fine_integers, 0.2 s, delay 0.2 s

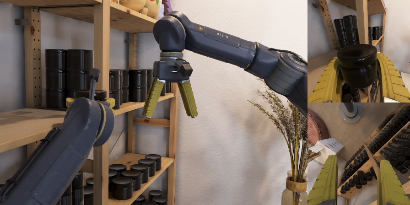R 585 0 1412, 0 0 -100, 41 91 0, 104. L 705 183 1439, 88 -48 0, -48 -88 0, 83. Camera -64 588 1559, 77 -63 -12, -63 -78 2
58498,-50,141178,-6657,-30692,20,10418,70549,18255,143901,19396,-4973,19413,8255

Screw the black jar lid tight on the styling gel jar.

58486,28,141134,-6659,-30700,26,10404,65774,13363,137861,17474,-7451,17444,6265
